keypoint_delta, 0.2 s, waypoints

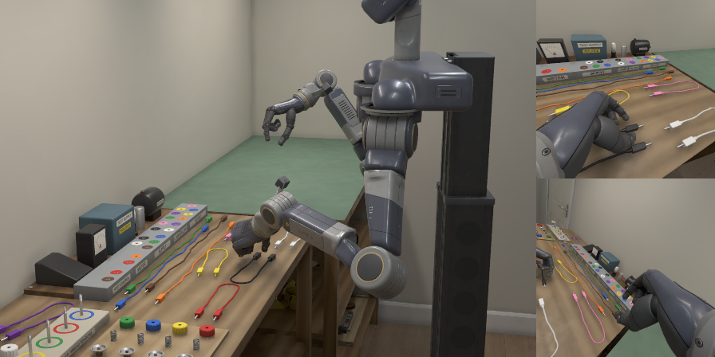R 16 440 2284, -25 91 -34, -90 -34 -26, 14, tips 15 26 125, 15 67 125, 6 44 74, -10 40 66, -21 39 60. L -33 645 1924, 22 76 61, 94 0 -34, 14, tips 15 -26 124, 15 -67 126, 6 -44 74, -10 -40 66, -21 -39 60. Base. Camera 681, 0 24 97, 100 0 0

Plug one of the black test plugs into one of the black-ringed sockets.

R501499500496498499504501501t500500500i500500500m500500500r500500500l500500500 L500500499t500500500i500500500m500500500r500500500l500500500 B500500500
